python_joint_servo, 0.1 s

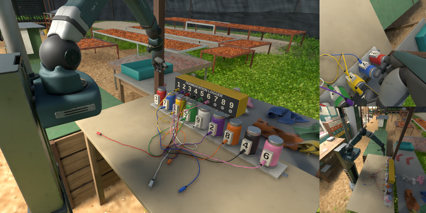R joints -27 38 95 25 -77, 593 243 1207, 42 -45 -79, -2 87 -50, 19, tips 17 23 106, 17 70 106, 6 44 74. Torso joints 925. Base. Camera 5 -672 1540, 46 76 -46, 85 -52 0
arm.servo_j([-0.479, 0.668, 1.666, 0.440, -1.350])
arm.gripper.move(0.019)
arm.move_thumb(0.017, 0.023, 0.106)
arm.move_index(0.017, 0.070, 0.106)
arm.move_middle(0.006, 0.044, 0.074)
torso.move(0.925)
base.move(0.000, 0.000, 0.000)

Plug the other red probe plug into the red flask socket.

arm.servo_j([-0.523, 0.650, 1.846, 0.214, -1.082])
arm.gripper.move(0.015)
arm.move_thumb(0.017, 0.027, 0.105)
arm.move_index(0.018, 0.065, 0.105)
arm.move_middle(0.007, 0.044, 0.073)
